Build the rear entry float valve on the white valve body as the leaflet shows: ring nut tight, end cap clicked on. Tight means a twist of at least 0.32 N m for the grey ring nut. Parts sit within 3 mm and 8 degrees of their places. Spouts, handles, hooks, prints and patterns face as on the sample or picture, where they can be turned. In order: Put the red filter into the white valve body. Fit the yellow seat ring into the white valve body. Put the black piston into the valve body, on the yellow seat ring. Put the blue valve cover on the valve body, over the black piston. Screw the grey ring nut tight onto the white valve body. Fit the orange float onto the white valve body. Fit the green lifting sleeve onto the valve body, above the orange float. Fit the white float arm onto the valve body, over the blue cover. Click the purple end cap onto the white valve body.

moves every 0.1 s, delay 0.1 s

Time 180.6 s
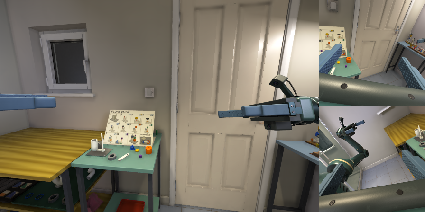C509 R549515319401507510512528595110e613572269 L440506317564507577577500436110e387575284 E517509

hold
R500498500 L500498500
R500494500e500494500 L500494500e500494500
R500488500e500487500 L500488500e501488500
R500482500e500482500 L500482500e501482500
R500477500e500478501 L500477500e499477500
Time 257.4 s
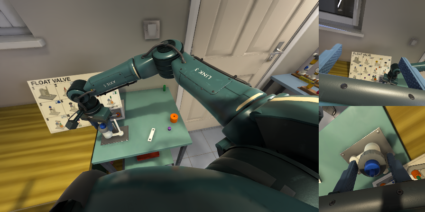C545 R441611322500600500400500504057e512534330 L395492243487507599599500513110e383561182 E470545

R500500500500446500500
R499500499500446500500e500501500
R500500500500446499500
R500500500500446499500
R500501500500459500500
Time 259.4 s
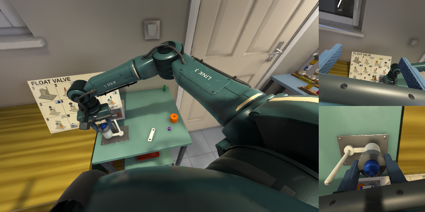C545 R441611322500600500402500481047e512534330 L395492243487507599599500513110e383561182 E470545

R500500500501553501500
R500500500501554501500
R500500500501554501500
R501500500501554500500e498492498
R501500500501554500500
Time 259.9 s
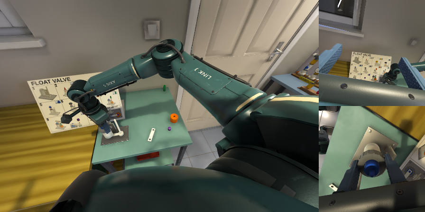C545 R441611322500600500426500567047e512533329 L395492243487507599599500513110e383561182 E470545

R501500500501554500500
R501500500501554500500
R501500500501554500500
R501500500501554500500
R501500499501554500500e496489496
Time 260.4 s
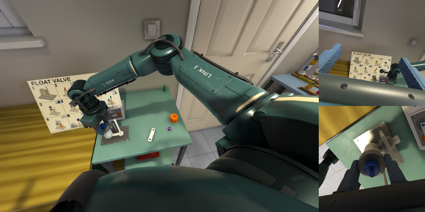C545 R441611323499600500520500598047e511530329 L395492243487507599599500513110e383561182 E470545

R501500499501553500500
R501499499501553500500
R501499499501554499500
R501499499501554499500
R501499499501554499500
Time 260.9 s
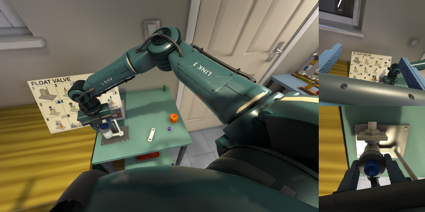C545 R441612323499600500594501533047e510526327 L395492243487508599599500513110e383561182 E470545

R500499499501554499500
R500499499501553499500
R500499499500553500500
R500499499500554500500
R500499499500554500500
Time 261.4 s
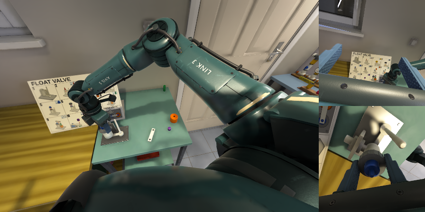C545 R441612323499600501577501436047e508522325 L395492243487507599599500513110e383561182 E470545

R500499499500542500500
R500499499500519500500
R500499499500505500500
hold
hold
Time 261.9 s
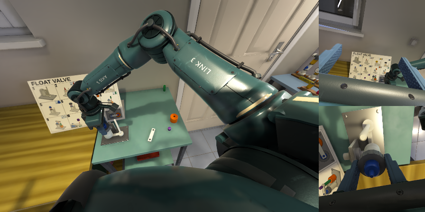C545 R441612323499600501528501404047e506519323 L395492243487508599599500513110e383561182 E470545

R500499499500499500510
hold
hold
R500500501
R500500501500487500500
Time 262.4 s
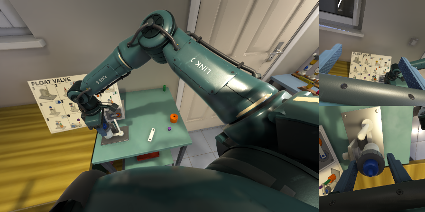C545 R441612322499600501529501404057e506519323 L395492243487507599599500513110e383561182 E470545

R500500501500465499500
R500500500500451499500
R500501500500447500500e503506504
R500500500500446500500
R500500500500446500500
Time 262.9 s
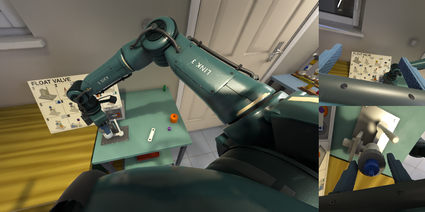C545 R441612323500600501581501442057e507522324 L395492243487507599599500513110e383561182 E470545

R500500500500446500500
R500500500500446500500
R500500500500446499500
R500500500500446499500
R500501500500446500500
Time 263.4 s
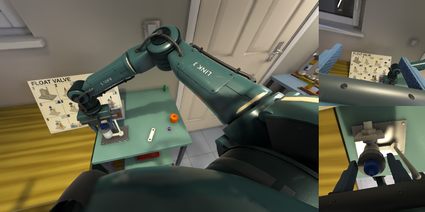C545 R441611322500600501591500541057e510526327 L395492243487507599599500513110e383561182 E470545

R500500500500446500500
R500500500500446500500
R500500500500446500500
R500500500500446500500e501502501
R500501500500446499500
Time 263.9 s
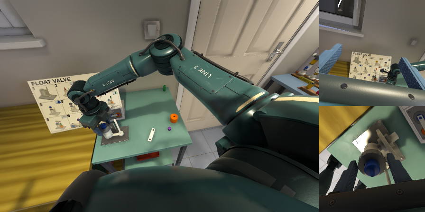C545 R441611323499600501511499599057e511530329 L395492243487507599599500513110e383561182 E470545

R500500500500446499500
R500500500500446500500
R500500500500446500500
R500500500500446499500
R500500500500446499500
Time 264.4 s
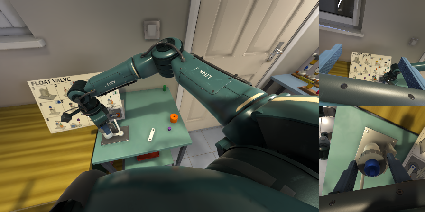C545 R441612322499600501420499560057e512533330 L395492243487507599599500513110e383561182 E470545

R500500500500446500500
R500500500500446500500
R500500500500446499500
R500500500500446499500e500502500
R500500500500446499500
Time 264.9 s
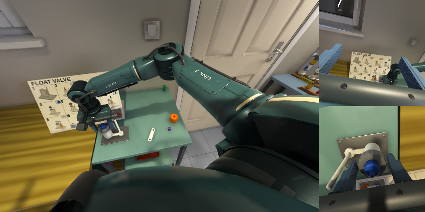C545 R441612323500600501408500462057e513535330 L395492243487507599599500513110e383561182 E470545

R500500500500446500500
R500500500499446500500
R500500500500458499500
R500500500500480500500
R500500499500495500500
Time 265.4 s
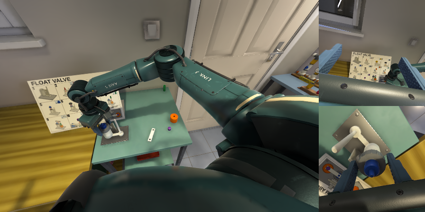C545 R441611323500600501479501402057e513537330 L395492243487507599599500513110e383561182 E470545

hold
R500500500500501500480
hold
R500500500500500500500
hold
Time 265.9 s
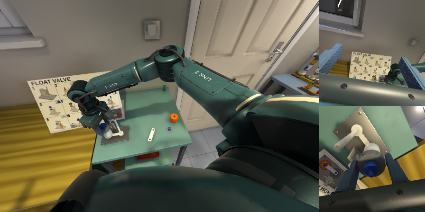C545 R441611323500600501482501402047e513537331 L395492243487507599599500513110e383561182 E470545

hold
hold
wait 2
R500500500500522500500
R500500500500543500500e499495499
R500500500500550500500
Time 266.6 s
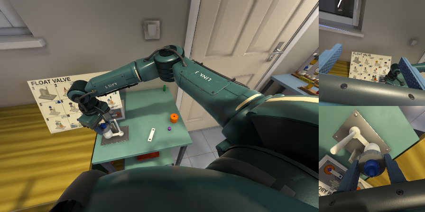C545 R441611323500600501461501408046e513537331 L395492243487507599599500513110e383561182 E470545

R500500500500550500500
R500500500500550501500
R500500500500550501500
R500500500500551501500
R500500500501551501500e499494499
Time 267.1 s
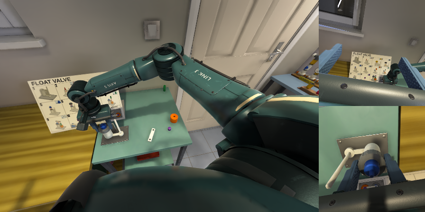C545 R441612322500600500402500480046e513535330 L395492243487507599599500513110e383561182 E470545

R500500500501551501500
R500500500501550501500
R500500500501550501500
R501500500501549501500
R501500500501540501500e498494499
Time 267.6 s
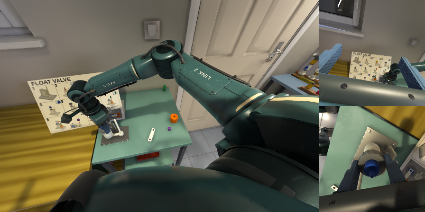C545 R441612322500600500428500569046e512534330 L395492243487507599599500513110e383561182 E470545

R501500500501531500500
R501500500501527500500
R501500500501527500500
R501500500502527500500
R501500500502526500500
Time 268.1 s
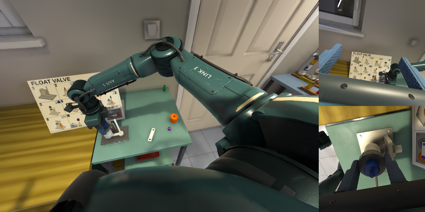C545 R441611322500600500479500598046e512531329 L395492243487508599599500513110e383561182 E470545

R501500500501526500500
R501500500502526500500
R501500500502526500500
R501500499502527500500
R501500499502528500500e496492497
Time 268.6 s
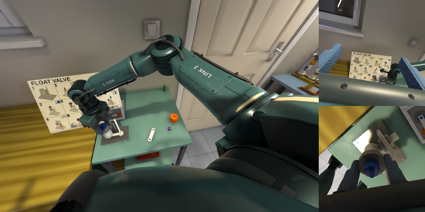C545 R441612322499600499527501596046e511530329 L395492243487508599599500513110e383561182 E470545

R501500499501528499500
R500500500500499500500
hold
hold
hold
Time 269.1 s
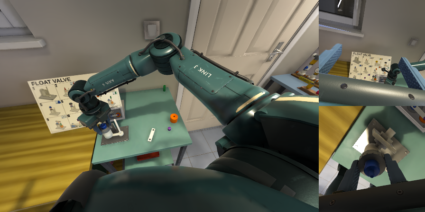C545 R441612323499600500543501590046e511529329 L395492243487507599599500513110e383561182 E470545

hold
R500500499500495500511
hold
hold
hold
hold
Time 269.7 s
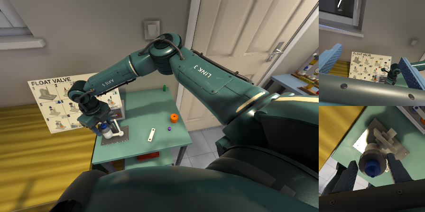C545 R441612322499600500539501592057e511529328 L395492243487507599599500513110e383561182 E470545

hold
R500488501500500501500
R501475501501499503500
R506465502502499505500
R513461505502499506500
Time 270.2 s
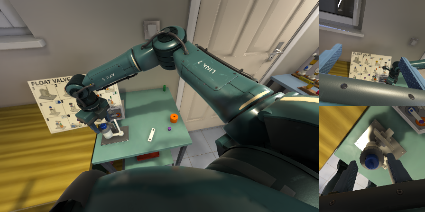C545 R441605323496600501538501593057e513526329 L395492243487507599599500513110e383561182 E470545

R524466509502498507500
R534475512503498508505
R542486514503498508500
R547494515502497507500
R548501515502498506500
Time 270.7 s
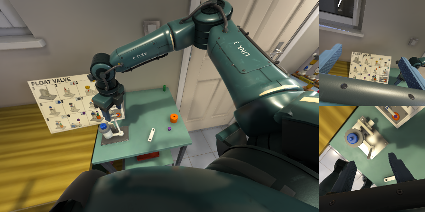C545 R459590329481598506535501594062e537515336 L395492243487507599599500513110e383561182 E470545

R548505515502498506500
R548509515502498506500e560509498
R548511516502498506500e560512493
R548513516502499506500e559515488
R547514515502499506500
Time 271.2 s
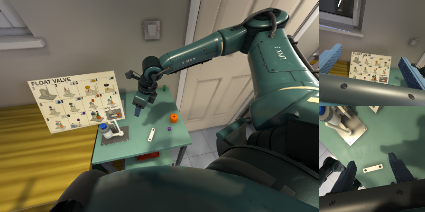C545 R485594338469595509531501595062e571518336 L395492243487507599599500513110e383561182 E470545

R546516514502498505500
R547517514502498505500e554531473
R546519515502499506500e553532467
R545520515502499507500e546528464
R542520514502498507500
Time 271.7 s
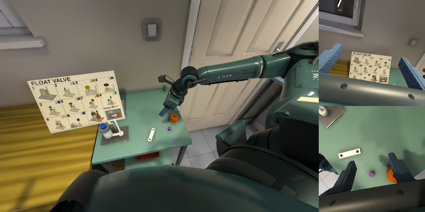C545 R511603346457590511528501596062e602532322 L395492243487507599599500513110e382561182 E470545

R539521513502498507500
R531521511503498507500
R522518508503498506500
R512514504502498505500
R504511502502499504500
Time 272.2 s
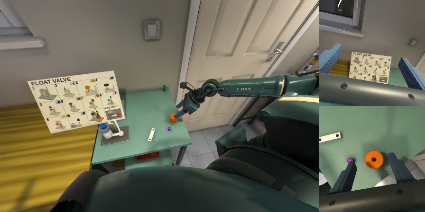C545 R528614352445583514524500597062e616540307 L395492243487507599599500513110e383561182 E470545

R501506501501500503500
R500501500500500501500
R500500500
hold
R499502500
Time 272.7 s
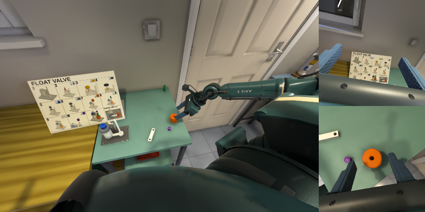C545 R529616352442581514523500597062e617541306 L395492243487507599599500513110e383561182 E470545

R494509500
R490518501
R491521502
R495520501
R498515500e493504507
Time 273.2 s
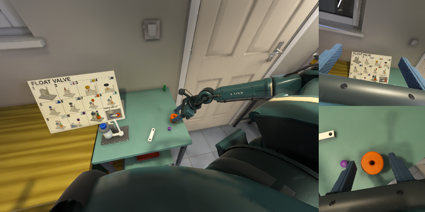C545 R525624352443581514523500597062e613541311 L395492243487508599599500513110e383561182 E470545

R499510499e497504502
R500505500
hold
hold
R500499500500500500477
hold
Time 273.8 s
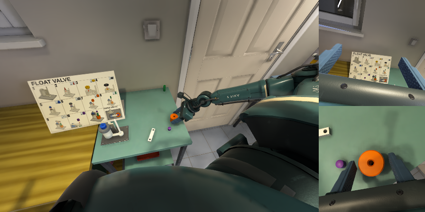C545 R525628352443581514523500597062e611542314 L395492243487507599599500513110e383561182 E470545

R500500500
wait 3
R500500500500500500495
hold
hold
R493493497500498500500
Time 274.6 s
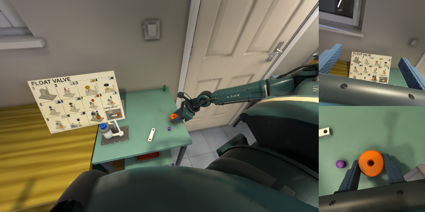C545 R525628352442581514523500597044e611542314 L395492243487507599599500513110e383561182 E470545

R485485494500496500500
R476478491500495500500
R468474489500494500500
R464472487500494500500
R462471486500494500500
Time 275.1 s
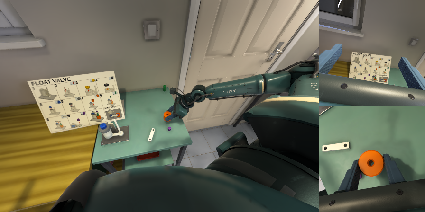C545 R513617348442581509515500599044e609541316 L395492243487507599599500513110e383561182 E470545

R461472485500494500500
R461473485500495500500
R461474485500495500500e473490520
R460474486500494501500e468486521
R460475485500494501500e468488519
